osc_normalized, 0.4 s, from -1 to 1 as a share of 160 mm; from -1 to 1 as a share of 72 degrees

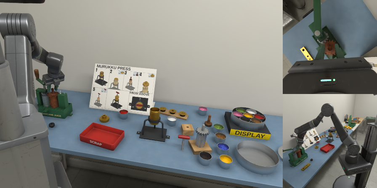R 652 -215 986, 42 11 -90, 25 -97 0, 33. Base. Camera -604 -27 1533, 75 -50 -43, -54 -84 3

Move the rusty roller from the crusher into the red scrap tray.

[0.000, 0.003, -0.036, 0.001, 0.002, 0.001, 0.40, 0.000, 0.000, 0.000]
